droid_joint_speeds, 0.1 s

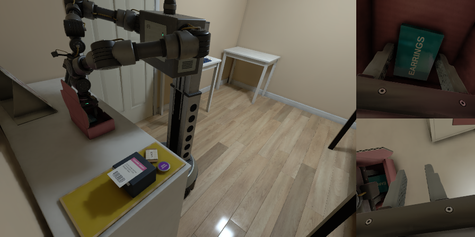R joints 104 31 -115 117 -61 -21 -18, 552 -196 975, 42 8 -90, 18 -98 0, 30. L joints 84 -14 -118 63 -64 6 90, 510 -54 817, 0 0 -100, 98 17 0, 66. Torso joints 770. Base. Camera 639 868 1407, -53 -64 -55, -80 59 9

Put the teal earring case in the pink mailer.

[0.00, 0.00, 0.00, 0.01, -0.01, -0.01, 0.01, 0.73, 0.03, 0.02, 0.03, 0.06, -0.02, -0.01, 0.03, 0.39, 0.000, 0.000, 0.000, 0.00]
